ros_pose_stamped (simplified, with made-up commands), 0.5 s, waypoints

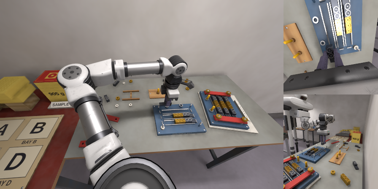R 610 -208 106, 1 0 -100, -100 9 -1, 20. Base. Camera 250 -12 553, 70 -10 -71, -15 -99 0
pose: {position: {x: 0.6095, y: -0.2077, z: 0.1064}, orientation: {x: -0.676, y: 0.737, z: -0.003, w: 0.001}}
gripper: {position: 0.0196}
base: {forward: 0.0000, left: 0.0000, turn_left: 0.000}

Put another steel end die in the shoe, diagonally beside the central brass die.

pose: {position: {x: 0.5998, y: -0.2195, z: 0.0903}, orientation: {x: -0.676, y: 0.737, z: -0.002, w: -0.005}}
gripper: {position: 0.0117}
base: {forward: -0.0002, left: 0.0001, turn_left: 0.000}
